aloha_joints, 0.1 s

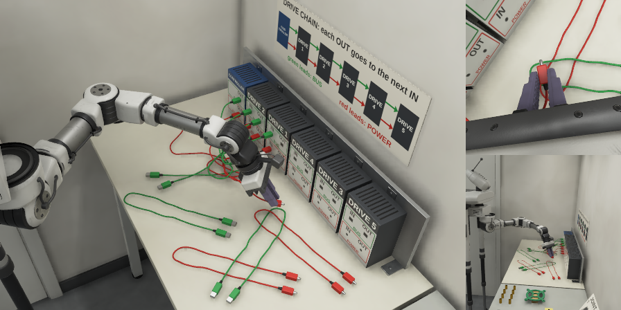R joints -52 90 91 104 -82 -60 -15, 827 -67 77, 39 -32 -86, -62 -78 0, 14. Torso joints 615. Base. Camera 337 -820 1053, 32 66 -68, 90 -43 1
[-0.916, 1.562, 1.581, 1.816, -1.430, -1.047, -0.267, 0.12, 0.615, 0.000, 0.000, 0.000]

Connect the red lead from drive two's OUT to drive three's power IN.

[-0.801, 1.590, 1.609, 1.805, -1.225, -1.124, -0.782, 0.00, 0.615, 0.000, 0.000, 0.000]
